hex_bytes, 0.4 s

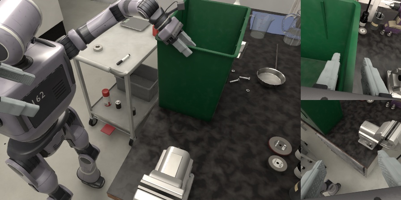R -269 358 362, 65 69 30, 40 2 -92, 94. L 145 480 723, 73 61 -31, -39 0 -92, 40. Camera 870, 0 72 69, 100 0 0

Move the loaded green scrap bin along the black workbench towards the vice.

80080080080080080000080F7E37EF7F7805802FFF
